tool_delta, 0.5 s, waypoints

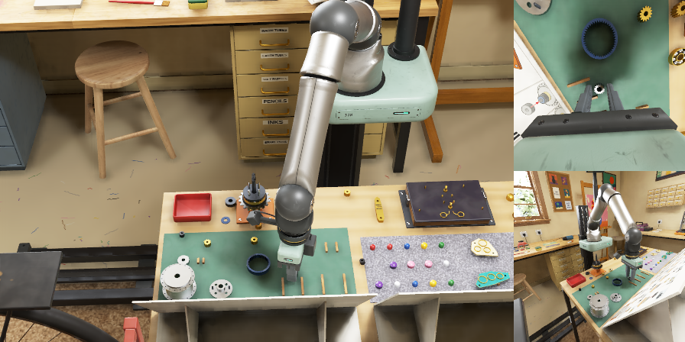R 45 1245 923, 0 100 0, 24 0 97, 27. Base. Camera 1266, -2 71 70, 100 3 0

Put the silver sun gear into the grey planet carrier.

R500500486500500500483
